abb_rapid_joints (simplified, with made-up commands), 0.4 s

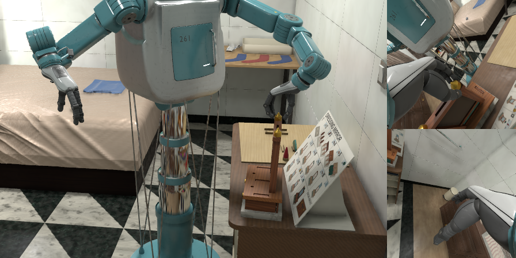R joints -43 32 71 123 76 -83 -22, 189 -540 395, -1 1 -100, 100 -1 -1, 96, tips 15 -12 123, 21 106 124, 4 106 125. L joints 74 14 -92 50 114 -98 -124, 431 118 305, -4 -1 -100, 94 35 -4, 29, tips 16 -25 125, 24 -69 125, 6 -68 125. Torso joints 555. Base. Camera 1310 -1065 832, -69 62 -38, 66 75 1
T_ROB_R: MoveAbsJ [-42.7,32.5,71.2,123.0,75.6,-83.5,-21.6], v10, fine, tool0;
T_ROB_R: g_MoveTo 96.0;
T_ROB_R: Set_thumb [15.0,-12.0,123.1];
T_ROB_R: Set_index [21.2,105.7,124.2];
T_ROB_R: Set_middle [4.0,106.3,125.3];
T_ROB_L: MoveAbsJ [74.1,13.5,-91.7,49.7,113.8,-97.6,-124.2], v10, fine, tool0;
T_ROB_L: g_MoveTo 28.8;
T_ROB_L: Set_thumb [15.6,-24.6,124.7];
T_ROB_L: Set_index [23.5,-68.5,125.3];
T_ROB_L: Set_middle [5.8,-68.2,125.1];
Set_torso [555.2];
Set_base [0.0,0.0,0.0];

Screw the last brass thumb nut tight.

T_ROB_R: Set_index [21.2,105.6,124.3];
T_ROB_L: MoveAbsJ [75.3,15.4,-90.8,53.7,114.3,-98.2,-121.6], v40, fine, tool0;
T_ROB_L: g_MoveTo 14.6;
T_ROB_L: Set_thumb [15.0,-32.8,124.7];
T_ROB_L: Set_index [23.5,-61.7,125.3];
T_ROB_L: Set_middle [6.6,-61.1,125.1];
Set_base [0.1,-0.1,0.0];
